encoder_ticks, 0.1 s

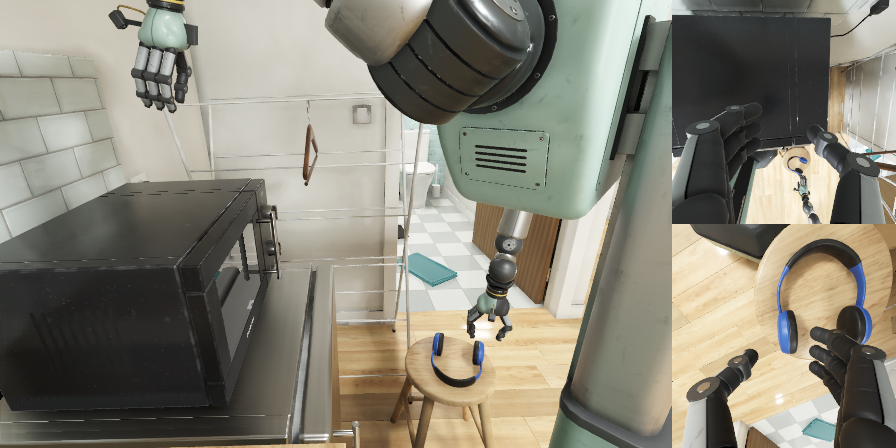R joints 33 53 -120 75 -3 -15 85, 221 -409 579, 7 4 -100, 92 39 8, 59, tips 0 -40 145, 23 38 147, 0 37 147, -23 37 147. L joints 141 29 -129 84 -77 30 -95, 623 270 1323, 24 7 -97, 61 -79 10, 52, tips 0 36 145, 23 -34 147, 0 -34 147, -23 -34 147. Torso joints 850. Camera -104 548 1338, 67 -64 -38, -71 -71 -4
2423,2651,681,2906,2011,1877,3019,59,0,-40,145,23,38,147,0,37,147,-23,37,147,3647,2377,580,3007,1166,2394,971,52,0,36,145,23,-34,147,0,-34,147,-23,-34,147,850

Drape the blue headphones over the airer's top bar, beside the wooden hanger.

2413,2634,686,2874,2013,1891,3022,60,0,-40,145,23,38,147,0,38,147,-23,38,147,3647,2377,580,3007,1167,2394,971,53,0,36,145,23,-33,147,0,-34,147,-23,-34,147,850
